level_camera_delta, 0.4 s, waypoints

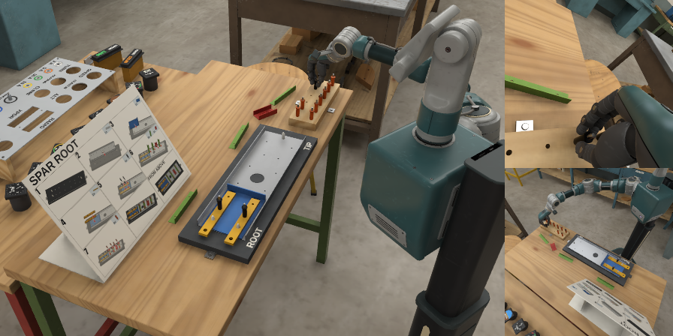R 210 955 1588, -3 100 4, -52 -4 85, 7, tips 15 34 125, 24 55 126, 6 57 125, -10 40 66, -21 39 60. Base. Camera 1013, 0 64 77, 100 0 0

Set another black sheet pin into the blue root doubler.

R500490500500500500493t501505499i499498499m500497499r500500497l500500497 B500500500
